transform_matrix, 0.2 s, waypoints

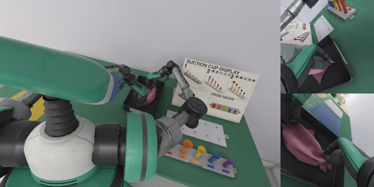R 603 -324 25, 1 3 -100, 32 95 3, 0, tips 15 37 125, 21 51 126, 4 50 126, -13 47 122, -28 49 109. L 435 -239 40, 1 -1 -100, 32 95 0, 0, tips 14 -39 125, 22 -52 126, 4 -52 126, -13 -47 122, -28 -49 109. Base. Camera -124 -155 619, 74 -11 -67, -4 -99 11
right matrix: -0.946 0.324 0.006 0.603 0.324 0.946 0.025 -0.324 0.003 0.026 -1.000 0.025; gripper: 0.000; thumb: 0.015 0.037 0.125; index: 0.021 0.051 0.126; middle: 0.004 0.050 0.126; ring: -0.013 0.047 0.122; little: -0.028 0.049 0.109
left matrix: -0.948 0.318 0.011 0.435 0.318 0.948 -0.008 -0.239 -0.013 -0.004 -1.000 0.040; gripper: 0.000; thumb: 0.014 -0.039 0.125; index: 0.022 -0.052 0.126; middle: 0.004 -0.052 0.126; ring: -0.013 -0.047 0.122; little: -0.028 -0.049 0.109
base: 0.000 0.000 0.000

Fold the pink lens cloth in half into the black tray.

right matrix: -0.946 0.324 0.005 0.603 0.324 0.946 0.025 -0.324 0.003 0.026 -1.000 0.021; thumb: 0.017 0.056 0.118; index: 0.020 0.040 0.122; middle: 0.005 0.044 0.123; ring: -0.013 0.048 0.122; little: -0.028 0.050 0.109
left thumb: 0.017 -0.061 0.117; index: 0.020 -0.040 0.121; middle: 0.005 -0.047 0.123
